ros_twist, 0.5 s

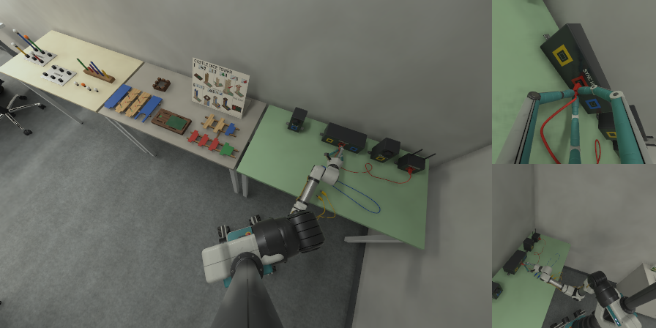R 407 -758 42, 59 -70 -40, -50 -71 49, 7, tips 0 -5 199, 13 8 199, -6 7 199. Base. Camera 44 -25 1099, 38 -11 -92, -28 -96 0

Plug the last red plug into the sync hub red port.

twist: {linear: {x: 0.001, y: -0.007, z: -0.001}, angular: {x: 0.00, y: 0.00, z: 0.00}}
gripper: {position: 0.000}
thumb: {thumb_x: 0.000, thumb_y: 0.000, thumb_z: 0.000}
index: {index_x: 0.000, index_y: 0.000, index_z: 0.000}
middle: {middle_x: 0.000, middle_y: 0.000, middle_z: 0.000}
cmd_vel: {linear: {x: 0.000, y: 0.000}, angular: {z: 0.000}}
